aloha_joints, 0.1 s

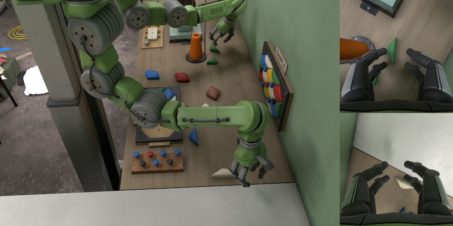R joints 23 -7 54 61 135 128 -98, 504 -375 870, 10 -4 -99, -87 -49 -7, 34, tips 18 -25 147, 18 25 147, -18 25 147, -18 -25 147. L joints 22 18 47 25 115 115 -34, 510 496 854, -23 39 -89, 88 47 -2, 42, tips 18 29 147, 18 -29 147, -18 -29 147, -18 29 147. Torso joints 728. Base. Camera 301 -971 1704, -4 73 -68, 100 0 -6
[0.392, 0.305, 0.828, 0.445, 2.011, 2.006, -0.587, 0.33, 0.018, 0.029, 0.147, 0.018, -0.029, 0.147, -0.018, -0.029, 0.147, -0.018, 0.029, 0.147, 0.405, -0.114, 0.946, 1.058, 2.350, 2.235, -1.713, 0.27, 0.018, -0.025, 0.147, 0.018, 0.025, 0.147, -0.018, 0.025, 0.147, -0.018, -0.025, 0.147, 0.728, 0.000, 0.000, 0.000]

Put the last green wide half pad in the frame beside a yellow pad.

[0.431, 0.212, 0.870, 0.495, 2.008, 1.935, -0.615, 0.33, 0.018, 0.029, 0.147, 0.018, -0.029, 0.147, -0.018, -0.029, 0.147, -0.018, 0.029, 0.147, 0.405, -0.112, 0.935, 1.058, 2.359, 2.221, -1.705, 0.28, 0.018, -0.026, 0.147, 0.018, 0.026, 0.147, -0.018, 0.024, 0.147, -0.018, -0.025, 0.147, 0.732, 0.000, 0.000, 0.000]
